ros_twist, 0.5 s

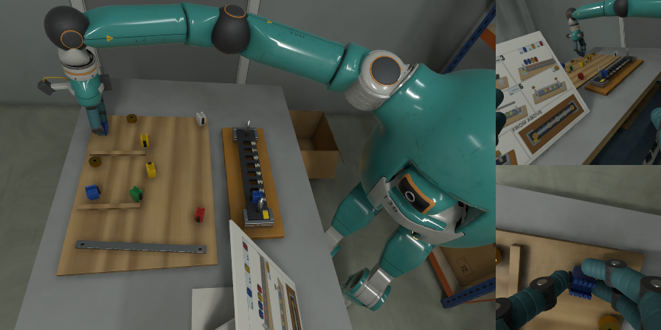R 525 -640 890, 0 -1 -100, -44 -90 1, 13, tips 0 -16 144, 12 11 144, -12 18 147. L 419 159 1069, 15 -97 -20, -96 -9 -28, 126, tips 0 75 145, 12 -74 147, -12 -74 147. Base. Camera 716 -93 1439, -53 -34 -78, -68 72 15

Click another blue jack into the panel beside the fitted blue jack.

right_twist: {linear: {x: 0.000, y: 0.000, z: 0.026}, angular: {x: 0.00, y: 0.00, z: 0.00}}
right_gripper: {position: 0.000}
right_thumb: {thumb_x: 0.000, thumb_y: 0.002, thumb_z: 0.000}
right_index: {index_x: 0.000, index_y: -0.004, index_z: 0.001}
right_middle: {middle_x: 0.000, middle_y: -0.008, middle_z: -0.003}
left_twist: {linear: {x: 0.000, y: 0.000, z: 0.000}, angular: {x: 0.00, y: 0.00, z: 0.00}}
left_gripper: {position: 0.126}
left_thumb: {thumb_x: 0.000, thumb_y: 0.000, thumb_z: 0.000}
left_index: {index_x: 0.000, index_y: 0.000, index_z: 0.000}
left_middle: {middle_x: 0.000, middle_y: 0.000, middle_z: 0.000}
cmd_vel: {linear: {x: 0.000, y: 0.000}, angular: {z: 0.000}}
